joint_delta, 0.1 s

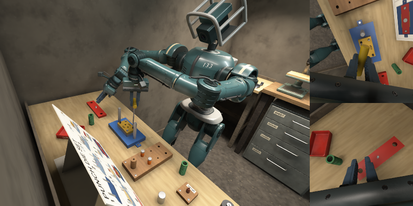R joints 75 65 -87 115 -139 76 84, 513 -340 100, 56 -27 -79, -44 -90 0, 18. L joints 94 1 -82 76 -88 99 135, 452 -68 203, 0 0 -100, 86 -51 0, 16. Torso joints 426. Base. Camera 832 463 594, -60 -62 -50, -76 64 11

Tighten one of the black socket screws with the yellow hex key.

L500500500501500499510484
